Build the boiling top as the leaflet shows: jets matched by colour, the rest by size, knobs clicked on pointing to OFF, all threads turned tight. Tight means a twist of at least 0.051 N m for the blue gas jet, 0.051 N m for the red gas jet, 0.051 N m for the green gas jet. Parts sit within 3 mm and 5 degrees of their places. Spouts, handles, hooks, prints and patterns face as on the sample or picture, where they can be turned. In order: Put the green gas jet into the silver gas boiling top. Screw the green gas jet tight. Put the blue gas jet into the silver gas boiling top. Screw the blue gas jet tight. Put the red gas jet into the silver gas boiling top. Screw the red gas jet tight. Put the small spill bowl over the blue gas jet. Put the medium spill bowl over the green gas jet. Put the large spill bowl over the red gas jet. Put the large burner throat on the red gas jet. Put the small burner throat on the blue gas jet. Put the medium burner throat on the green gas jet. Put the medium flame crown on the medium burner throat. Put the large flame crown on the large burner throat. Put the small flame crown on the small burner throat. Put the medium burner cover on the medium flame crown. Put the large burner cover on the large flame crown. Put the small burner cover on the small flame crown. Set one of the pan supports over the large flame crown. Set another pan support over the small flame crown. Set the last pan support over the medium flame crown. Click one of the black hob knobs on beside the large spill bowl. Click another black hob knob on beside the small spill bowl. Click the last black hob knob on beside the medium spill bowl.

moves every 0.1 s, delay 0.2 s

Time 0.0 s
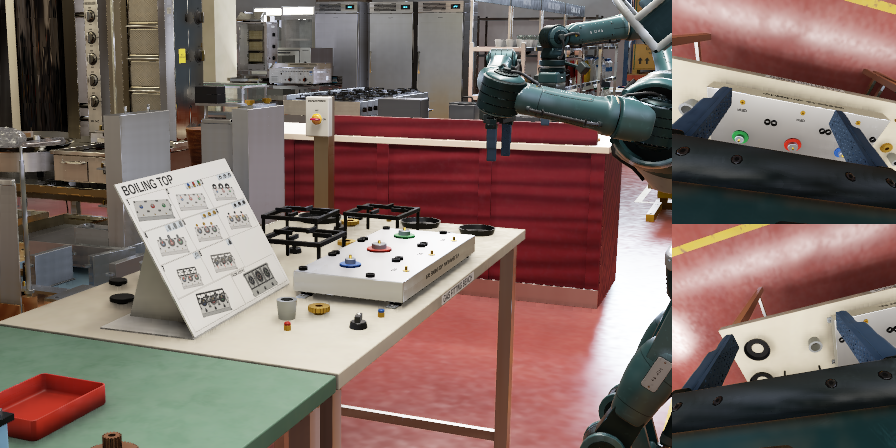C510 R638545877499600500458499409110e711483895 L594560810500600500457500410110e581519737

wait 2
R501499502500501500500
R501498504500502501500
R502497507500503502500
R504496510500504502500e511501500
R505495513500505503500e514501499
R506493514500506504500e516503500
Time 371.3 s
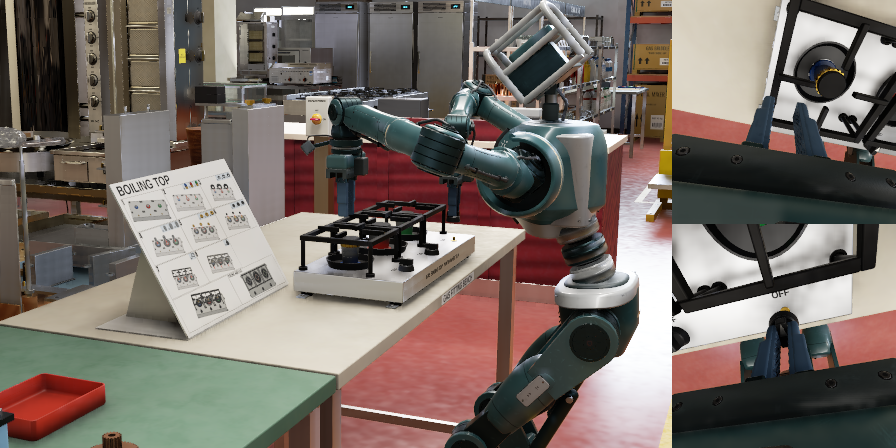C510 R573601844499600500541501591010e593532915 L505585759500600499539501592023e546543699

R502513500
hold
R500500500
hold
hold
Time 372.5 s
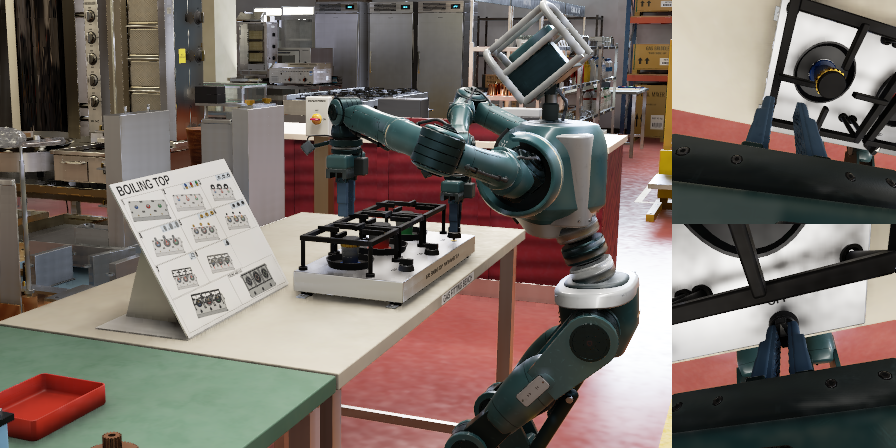C510 R574610844499600500541501591010e590536915 L505584759500600499539501592023e546543699

R500505500
R500500500
hold
hold
hold
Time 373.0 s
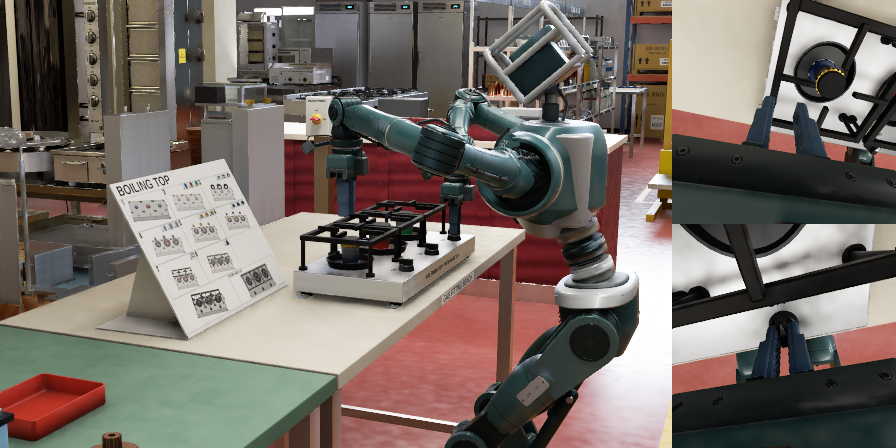C510 R574611844499600500541501591010e590537914 L505585759500600499539501592023e546543699

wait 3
R500502500
R500504500
R500506500
R501509500
R501511500
R501513500
R501516500
R501518500
R501520500
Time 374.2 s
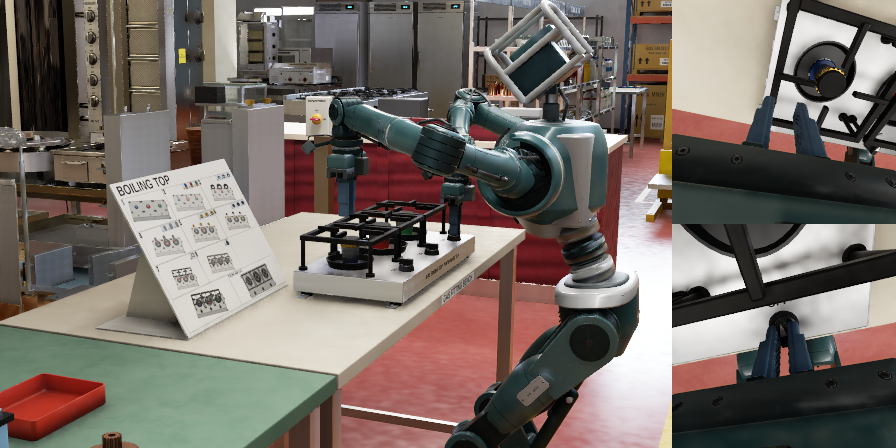C510 R574611844498600500541501591010e590537914 L505584759500600499539501592023e546543699

R499500500500500500500
R500500500500500499500
hold
hold
hold
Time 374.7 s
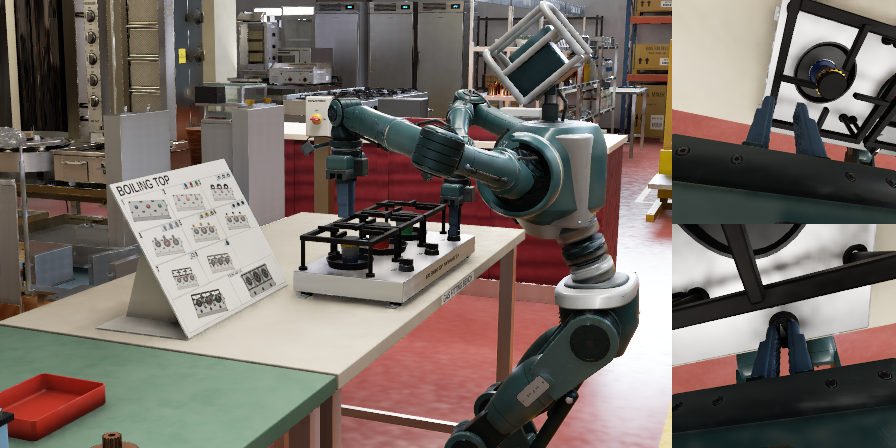C510 R574612844498600500541501591010e590537914 L505585759500600499539501592023e546543699

L500501500
hold
R501500499499500499500
R501499499
hold
hold
R500500500500500500500
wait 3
R500500500500500500513
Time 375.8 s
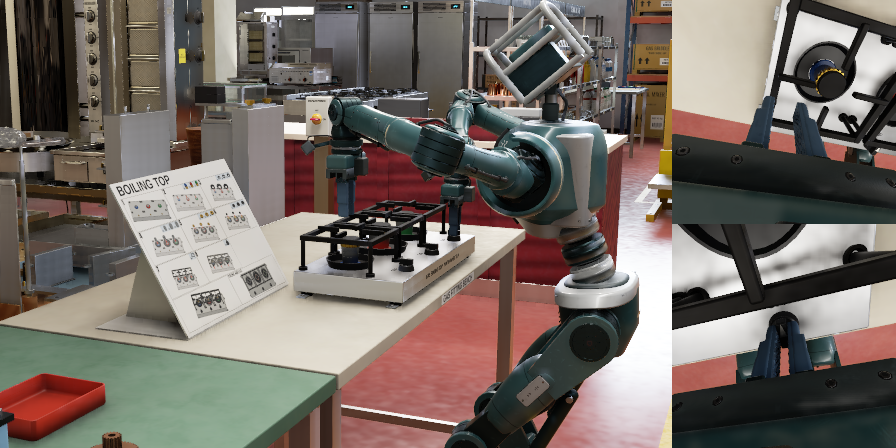C510 R574612844498600500541501591010e590537915 L505585759500600499539501592023e546543699

hold
hold
hold
R500497500
R501488500500500499500
R500476500
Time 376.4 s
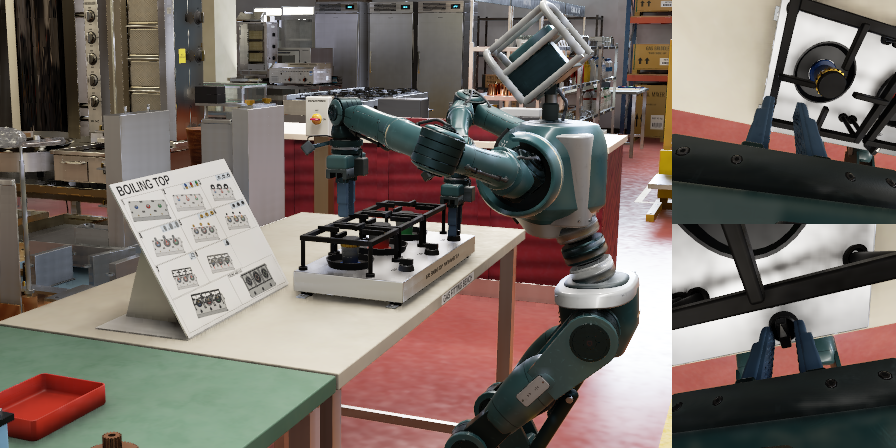C510 R574612844499600500541501591023e590537915 L505585759500600499539501592023e546543699

R500466500
R500460500
R499458500
R499461500
R500469500
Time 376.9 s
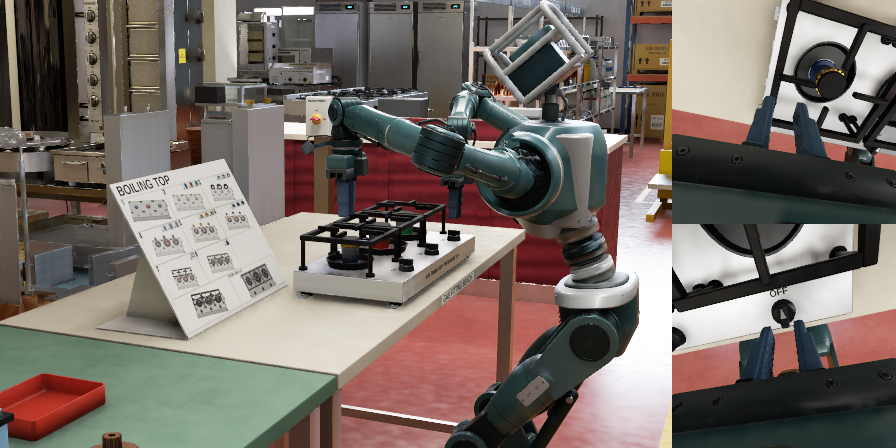C510 R574596844499600500541500591023e595530915 L505585759500600499539501592023e546543699

R500478500
R499489500
hold
hold
hold
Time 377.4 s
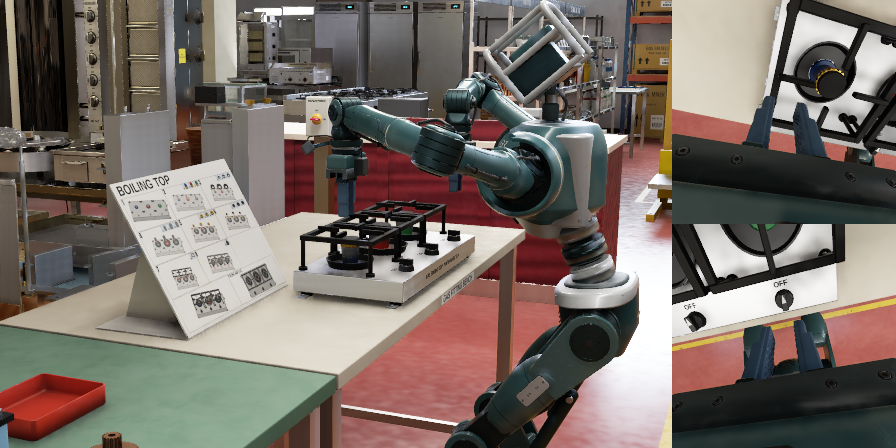C510 R574584844499600500541500591023e598526915 L505585759500600499539501592023e546543699

hold
hold
hold
hold
hold
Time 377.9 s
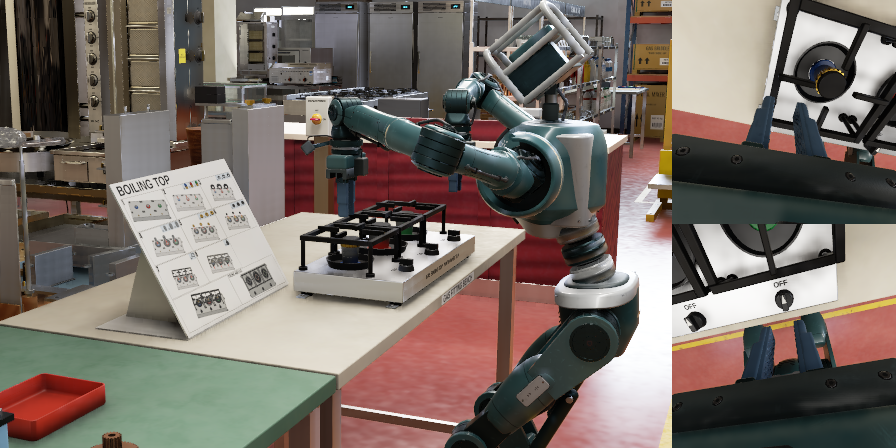C510 R574584844499600500541500591023e598526915 L505585759500600499539501592023e546543699

hold
hold
hold
hold
hold
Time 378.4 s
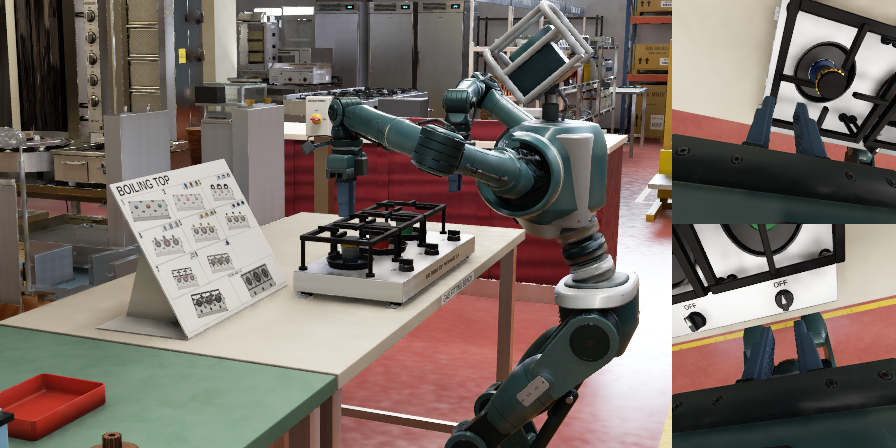C510 R574584844499600500541500591023e598526915 L505585759500600499539501592023e546543699

done
